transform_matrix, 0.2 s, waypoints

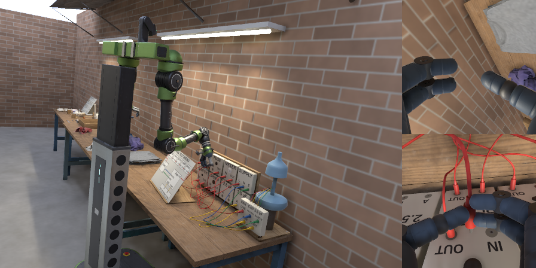R 457 -256 211, 11 -2 -99, 20 98 0, 1, tips 0 -8 126, 12 9 129, -12 11 131. L 362 505 417, 75 -1 -66, -47 69 -55, 24, tips 0 21 130, 12 -20 131, -12 -20 130. Base. Camera -999 -1569 808, 71 68 -19, 71 -70 13
right matrix: -0.973 0.201 0.113 0.457 0.201 0.979 -0.018 -0.256 -0.114 0.005 -0.993 0.211; gripper: 0.001; thumb: 0.000 -0.008 0.126; index: 0.012 0.009 0.129; middle: -0.012 0.011 0.131
left matrix: -0.458 -0.473 0.753 0.362 -0.727 0.687 -0.010 0.505 -0.512 -0.552 -0.658 0.417; gripper: 0.024; thumb: 0.000 0.021 0.130; index: 0.012 -0.020 0.131; middle: -0.012 -0.020 0.130
base: 0.000 0.000 0.000

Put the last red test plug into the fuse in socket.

right matrix: -0.984 0.149 0.103 0.473 0.147 0.989 -0.020 -0.239 -0.105 -0.005 -0.994 0.180; gripper: 0.000; thumb: 0.000 0.009 0.112; index: 0.012 -0.006 0.120; middle: -0.012 -0.008 0.118
left matrix: -0.461 -0.472 0.751 0.362 -0.724 0.689 -0.012 0.505 -0.512 -0.550 -0.660 0.418; gripper: 0.025; thumb: 0.000 0.021 0.129
base: 0.000 0.000 -0.001
